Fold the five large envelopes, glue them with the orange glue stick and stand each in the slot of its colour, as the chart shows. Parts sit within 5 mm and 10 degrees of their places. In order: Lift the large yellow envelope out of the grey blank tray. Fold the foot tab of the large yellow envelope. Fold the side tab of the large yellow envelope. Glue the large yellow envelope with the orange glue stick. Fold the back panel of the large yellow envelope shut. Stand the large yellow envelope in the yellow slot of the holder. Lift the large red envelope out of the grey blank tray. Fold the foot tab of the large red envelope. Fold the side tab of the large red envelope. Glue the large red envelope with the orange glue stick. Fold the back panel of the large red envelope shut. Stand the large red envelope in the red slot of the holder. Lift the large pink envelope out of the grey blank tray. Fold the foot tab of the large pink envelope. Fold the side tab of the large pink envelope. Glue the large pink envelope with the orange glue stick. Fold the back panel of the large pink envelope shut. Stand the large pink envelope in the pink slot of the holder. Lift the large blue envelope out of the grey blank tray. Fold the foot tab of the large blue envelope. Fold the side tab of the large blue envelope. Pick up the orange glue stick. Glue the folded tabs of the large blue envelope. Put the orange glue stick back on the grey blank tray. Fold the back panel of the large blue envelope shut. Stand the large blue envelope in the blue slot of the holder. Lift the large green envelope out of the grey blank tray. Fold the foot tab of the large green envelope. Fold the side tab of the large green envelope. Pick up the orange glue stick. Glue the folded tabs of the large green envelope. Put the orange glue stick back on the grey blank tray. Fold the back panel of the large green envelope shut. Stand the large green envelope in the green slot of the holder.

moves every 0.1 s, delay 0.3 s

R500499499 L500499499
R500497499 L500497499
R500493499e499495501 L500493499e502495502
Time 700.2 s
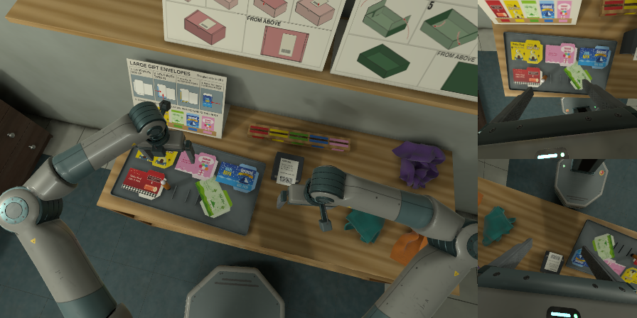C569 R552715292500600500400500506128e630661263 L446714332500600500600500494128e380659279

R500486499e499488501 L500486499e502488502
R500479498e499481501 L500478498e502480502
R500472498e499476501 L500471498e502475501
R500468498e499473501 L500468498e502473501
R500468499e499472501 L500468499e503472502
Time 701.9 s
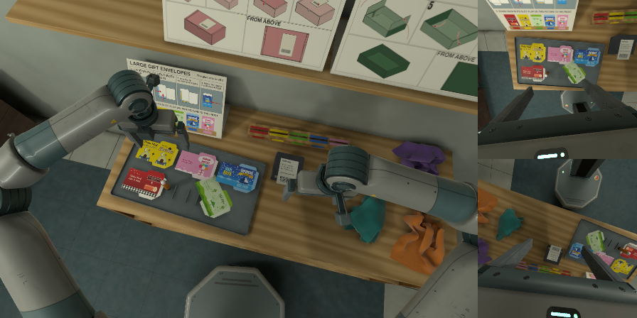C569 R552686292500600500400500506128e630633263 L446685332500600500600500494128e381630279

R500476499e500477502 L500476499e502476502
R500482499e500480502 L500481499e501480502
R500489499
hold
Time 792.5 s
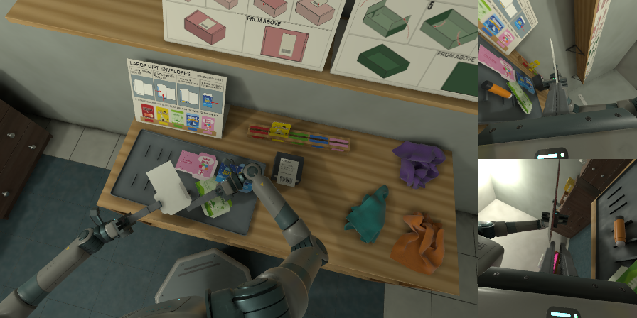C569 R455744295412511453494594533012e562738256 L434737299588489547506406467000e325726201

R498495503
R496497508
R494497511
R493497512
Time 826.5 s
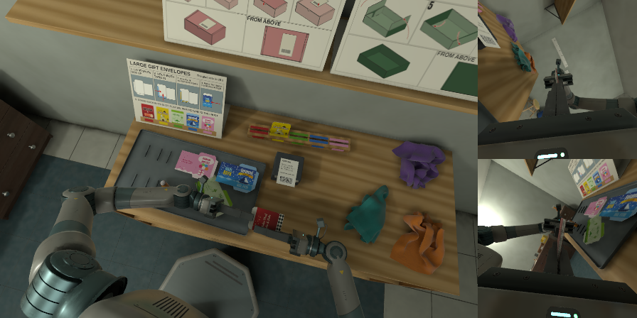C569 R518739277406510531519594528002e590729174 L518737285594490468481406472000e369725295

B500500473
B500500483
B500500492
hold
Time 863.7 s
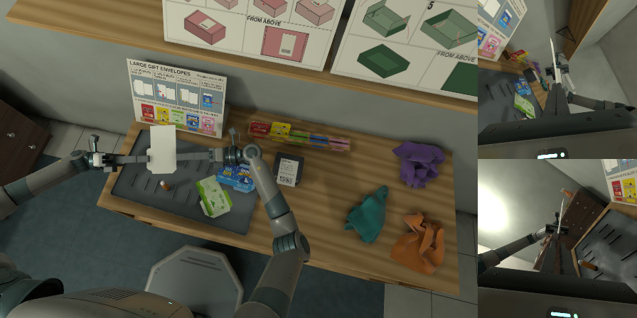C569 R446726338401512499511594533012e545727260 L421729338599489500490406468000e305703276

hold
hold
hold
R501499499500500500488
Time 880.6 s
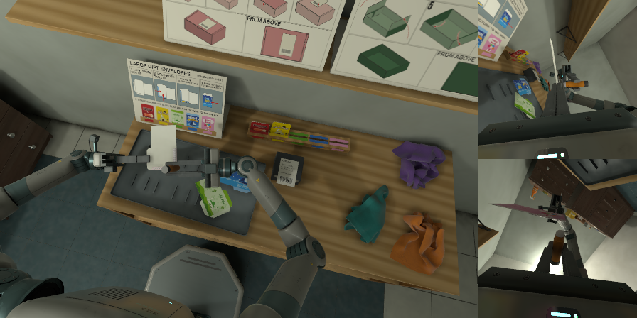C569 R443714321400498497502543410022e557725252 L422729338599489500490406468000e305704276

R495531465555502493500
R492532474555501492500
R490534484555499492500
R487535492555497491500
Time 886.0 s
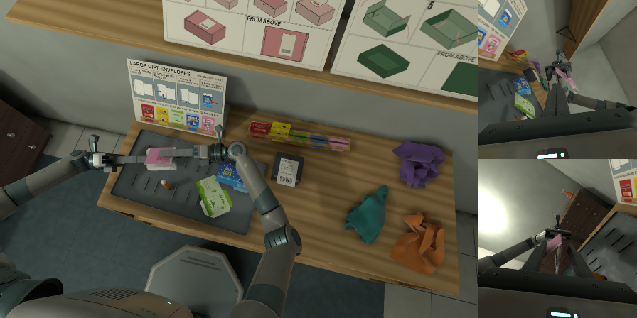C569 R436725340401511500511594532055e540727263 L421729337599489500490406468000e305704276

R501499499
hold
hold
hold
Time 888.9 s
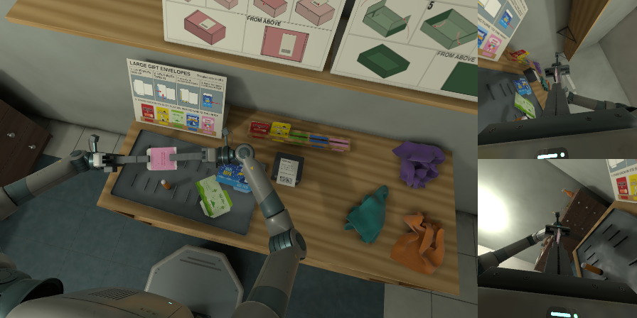C569 R440727338401510499510594532002e542728261 L422729338599490501490406468000e305704276

R492501494500500500506
R478506486
R464510479500500500506
R457512475
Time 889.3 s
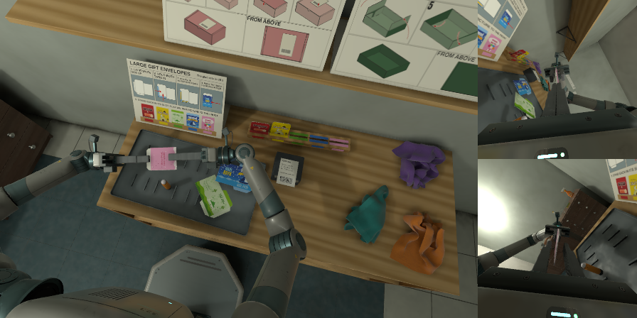C569 R440727338401510499510594532030e542728261 L421729338599489500490406468000e305704276

R462510478
R476506485
hold
hold
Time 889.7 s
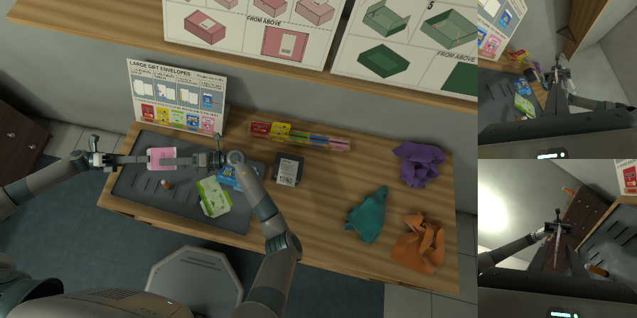C569 R431730333401511499510594532042e539731259 L421729338599489500490406468000e305704276

hold
hold
R500499499501500500460
R500499499501500500460
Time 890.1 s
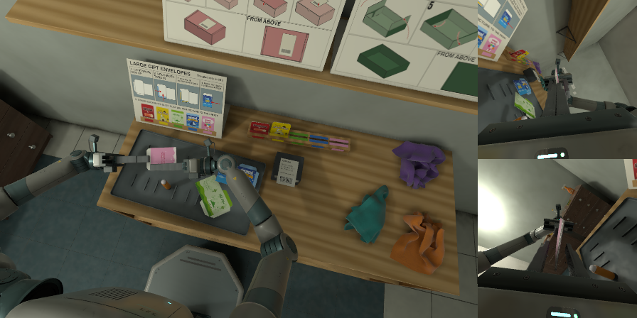C569 R425731330401511499510594532042e536733258 L421729338599489500490406468000e305704276

R501499499500500500469
hold
hold
hold
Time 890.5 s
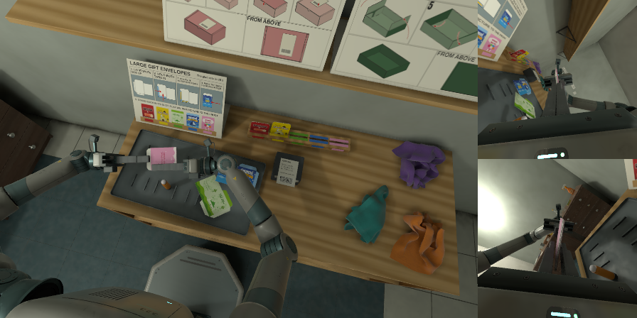C569 R425731330401511499510594532002e536733258 L421729338599489500490406468000e305704276

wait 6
B501496497
B502487487
B504473473
B505460459
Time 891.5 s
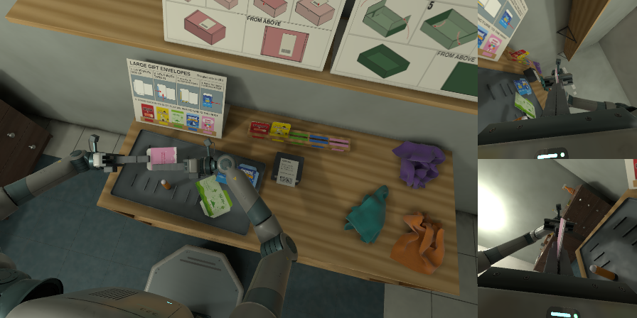C569 R425731330401510499510594532002e536733258 L422729338599490500490406468000e305704276

B506449449
B507443443
B507441440
B507442441
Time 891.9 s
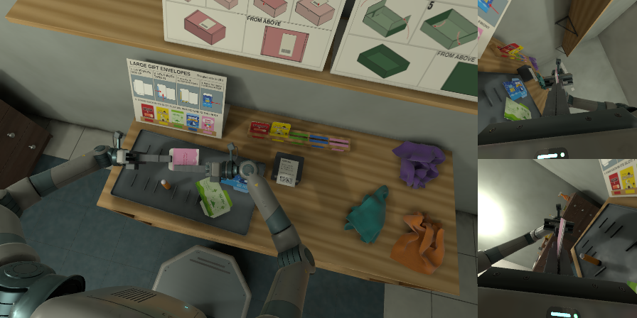C569 R450731329401511508513594531002e551733249 L448729337599489491487406469000e322704285

B506447446
B505456454
B504467465
B503480478
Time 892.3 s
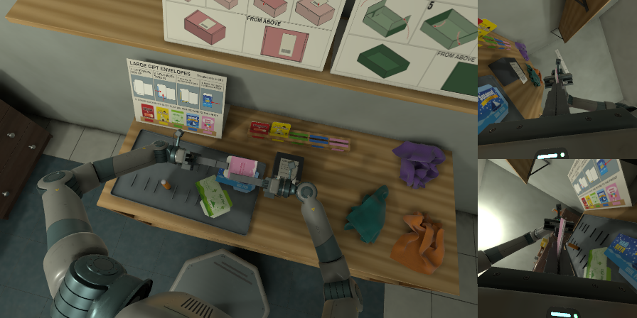C569 R500731321404510526517594528002e583733225 L499729330596490473482406472000e364704301

B502491490
B505492490
B511482479
B517468465
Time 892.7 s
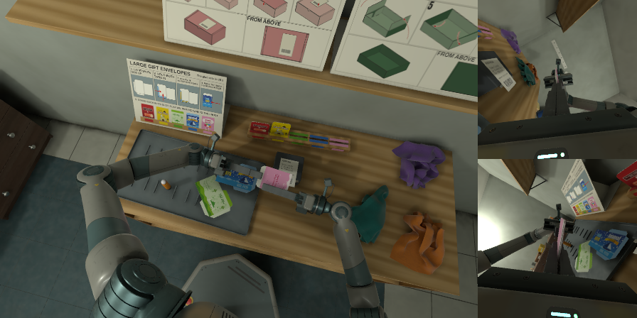C569 R524731313407510535520594527002e600733207 L524729322593490465480406473000e391704306

B522456455
B526449447
B527446443
B527447443
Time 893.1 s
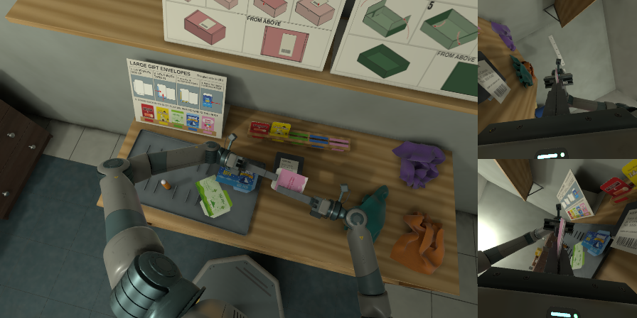C569 R542731311410511542523594525002e610733200 L542729319590489458477406475000e407704312

B525450446
B522457453
B517466462
B512477474
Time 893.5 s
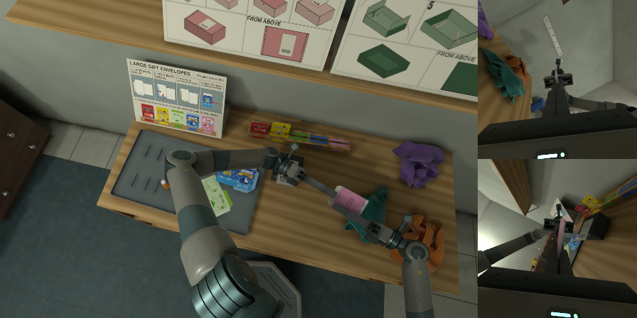C569 R590731294418510557526594521002e636733175 L592729303581490443474406479000e455704319

B506489487
hold
hold
hold
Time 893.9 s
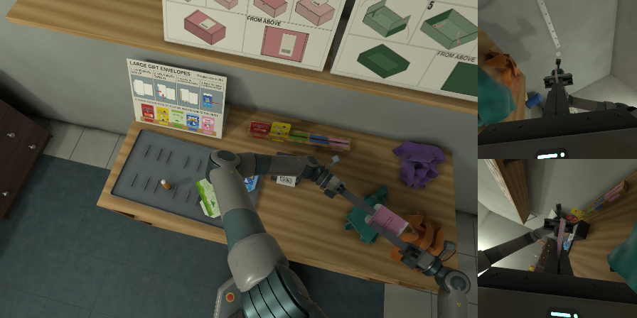C569 R616731281424510565528594518002e650733155 L619729289575490435472406482000e488704320

hold
hold
hold
hold
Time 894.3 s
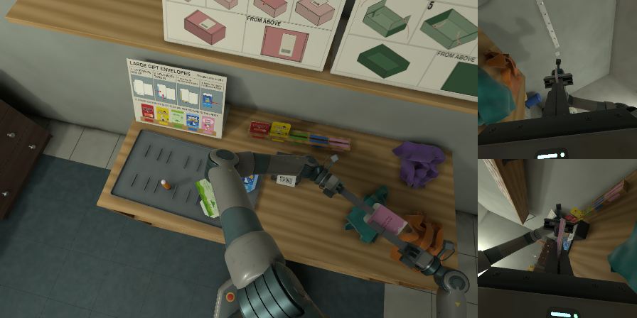C569 R614731282424511565528594518002e651733155 L617729290575489435471406482000e489704320

hold
hold
hold
hold
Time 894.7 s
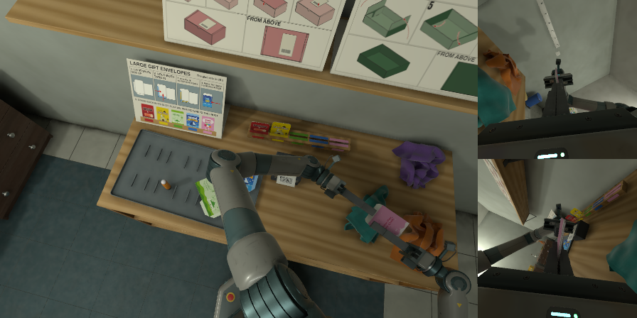C569 R615731282424510565528594518002e651733154 L618729290575490435471406482000e489704320

R500499498500500500524 L500499498500500500500
hold
hold
hold
R500498498
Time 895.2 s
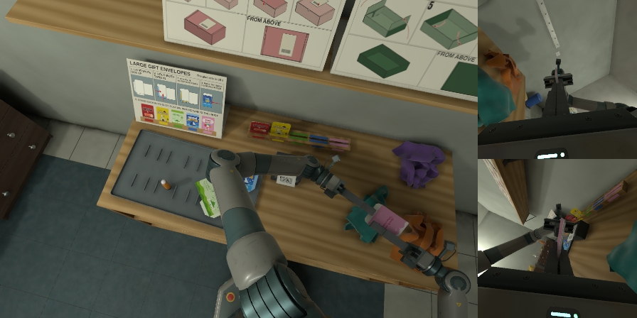C569 R615731282424510565528594518002e651733155 L617729290575490435472406482000e489704320

R514497487
R531495472
R546493459
R552491453501500500503
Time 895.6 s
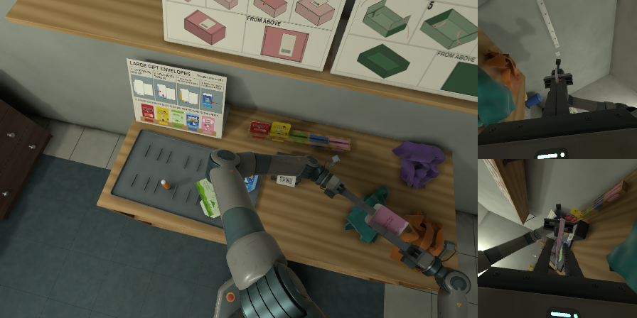C569 R615731282424510565528594518026e651733154 L617729290575490435471406482000e489704320

R553490451
R551488451501500500510 L499499500501500500500
R545481450 L498499507512500496500
R536474451 L497499515526501491500
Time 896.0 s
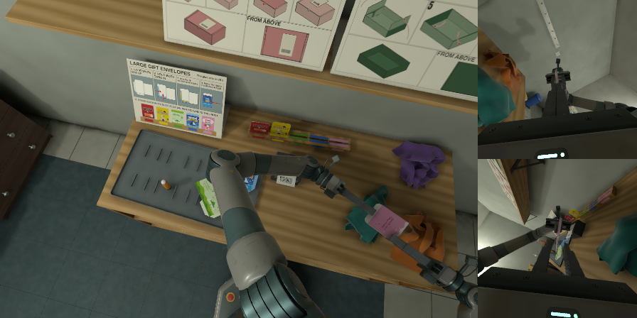C569 R629730269425511565528594518029e656730145 L617729290575490435471406482000e489704320

R523476462 L496499522537502487500
R512484477 L495499526543503485500
R504493490500500500500 L495500528544504485500
L495501529544506485500
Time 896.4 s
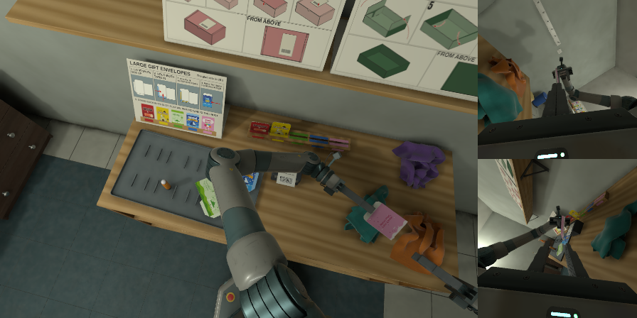C569 R644724254425510565529594518039e662725132 L617729293574496433466412467000e489702321

L496501529544509485500
L496502529544511485500
L497502528543513485500
L497502528543515485500
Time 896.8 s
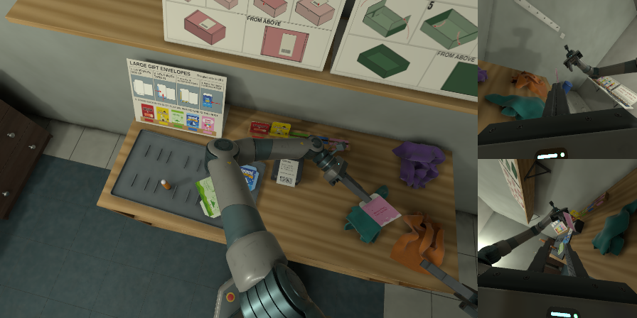C569 R646721250425510565529594518039e664723128 L615730302572517433451444433000e488694325

L497503529542517486500
L497503529542519487500
L497504529540521488500
L497504528540523488500
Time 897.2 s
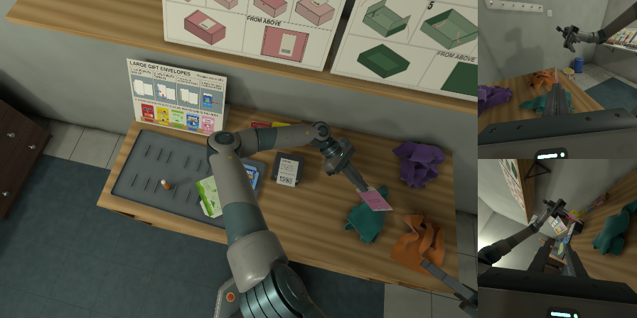C569 R646721250425510565529594518039e664723128 L615731311567537436434491426000e490688328

L497504528538525489500
L498505528538527490500
L498505529536529491500
L499506529535531492500
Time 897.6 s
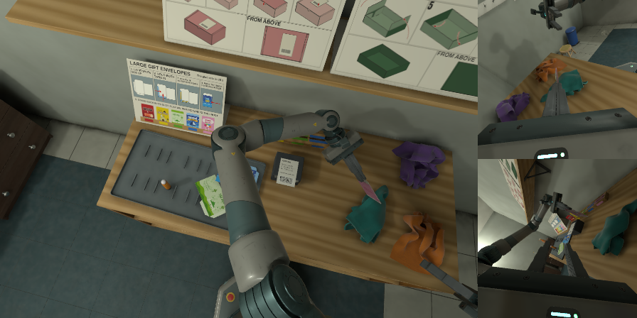C569 R646721250425510565529594518039e664723128 L614732321559557442420531449000e494684331

L499506528534532493500
L499506529533533494500
L499506528532535496500
L499506529531536497500
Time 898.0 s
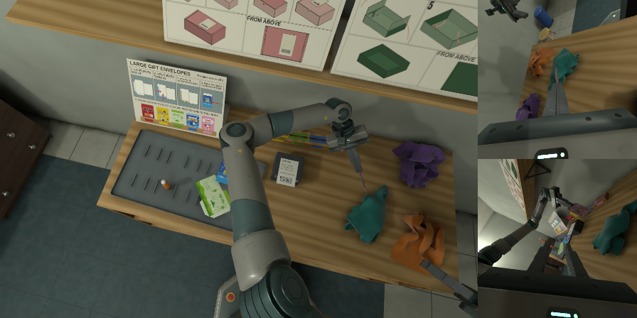C569 R646721250425510565529594518039e664723128 L613735331548573451415552495000e500682333

L500506528529538498500
L500507528528539499500
L501507528526540501500
L501508528525540503500
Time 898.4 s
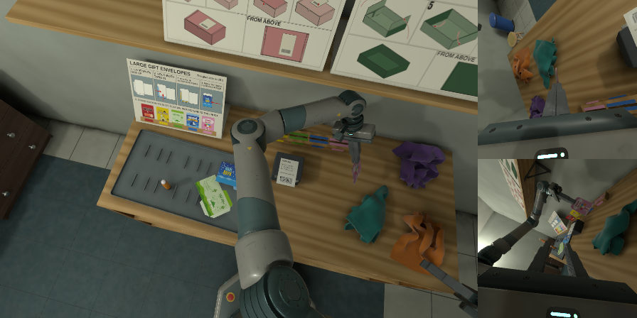C569 R646721250425510565529594518039e664723128 L613737341535586463426549546000e509680335

L502507528523541505500
L501508528521542506500
L502508528519542507500
L503509529518541508500
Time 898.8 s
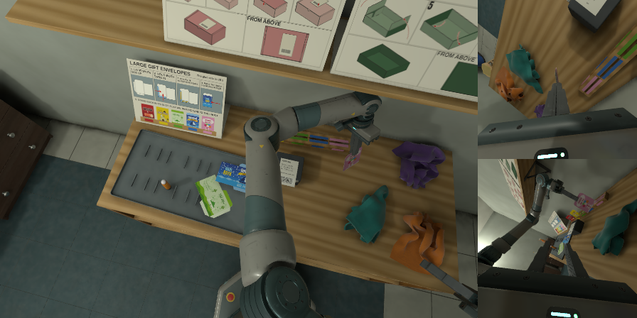C569 R646721250425510565529594518039e664723128 L613740351520595477456529585000e518678336

L504510531515534507500
L505511533511526506500
L505513537507516504500
L506514539
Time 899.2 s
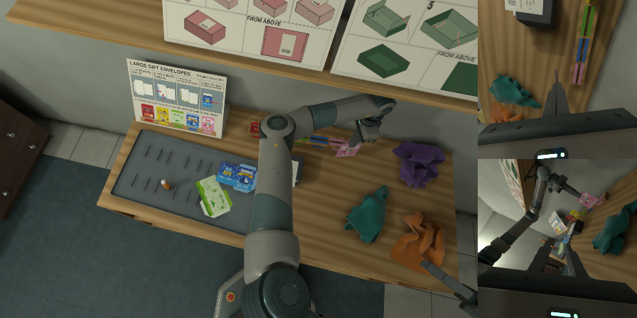C569 R646721250425510565529594518039e664723127 L614743360505600492499508600000e529676336

L504511530
L502506517
hold
hold
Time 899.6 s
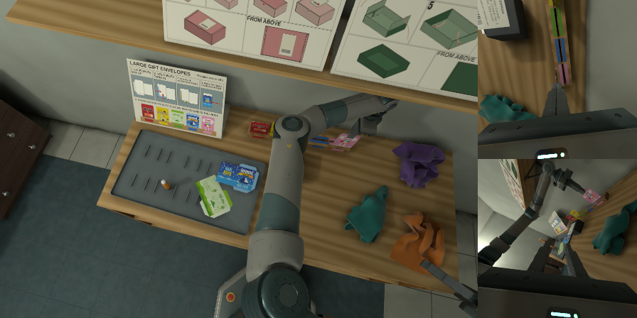C569 R646721250425510565529594518039e664723127 L616748373500600499517501598000e539675335

hold
hold
L501501501501500503500
L502501503501499506500
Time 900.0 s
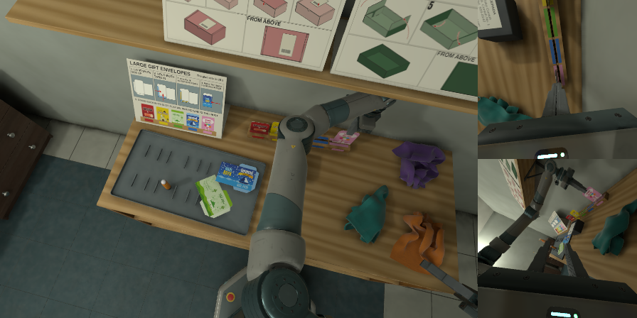C569 R646721250425510565529594518039e664723127 L617749376500600500518500598000e542675334

L504502504501499508500
L503501505502499508500
hold
hold
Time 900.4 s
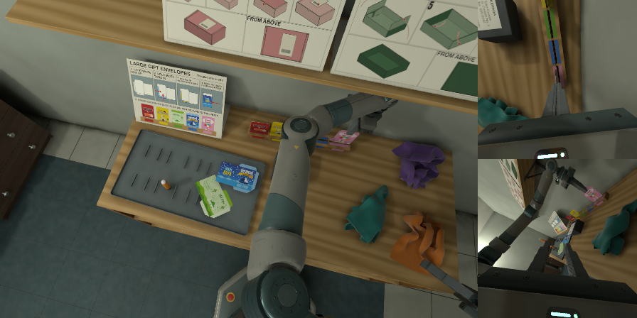C569 R646721250425510565529594518039e664723127 L617750377496600500517500598000e544675334

hold
L499499499500500501500
hold
hold
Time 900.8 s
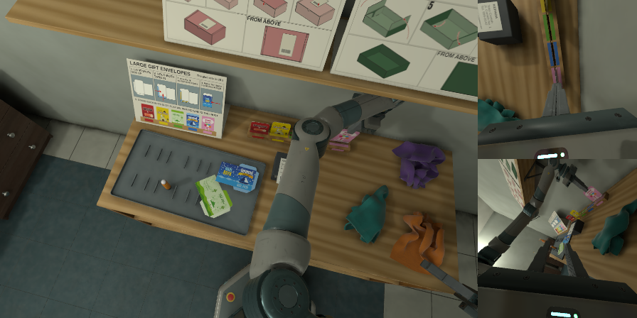C569 R646721250425510565529594518039e664723127 L618750378490600502517500599000e551674332

hold
hold
L499499497
L498499496
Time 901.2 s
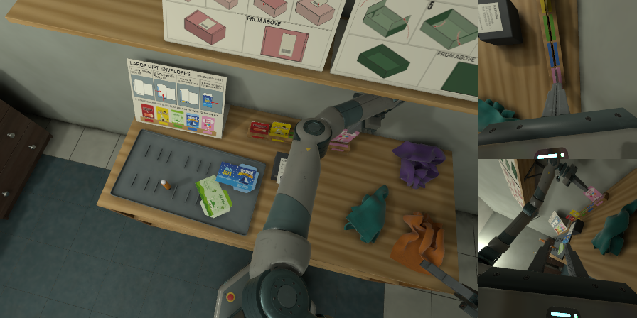C569 R646721250425510565529594518039e664723127 L618750378490599501517500599000e552674332

L498501495
L499503496
L499505497
L499506498
L499506499
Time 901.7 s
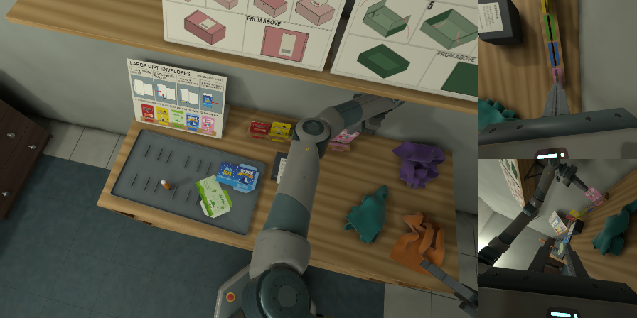C569 R646721250425510565529594518039e664723127 L618751377489599502517500599000e552674332

L500505499
L503503498
L505501497501500499500
L503500498501500498500
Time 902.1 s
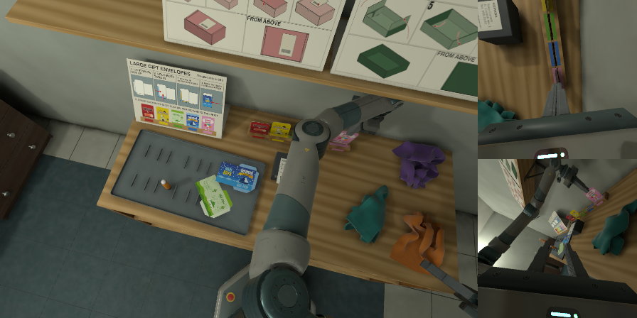C569 R646721250425510565529594518039e664723127 L618753377490599501517500599000e552675332

L499501499500500497500
L496501500499500495500
L495502499499500495500
L495502499499500494500
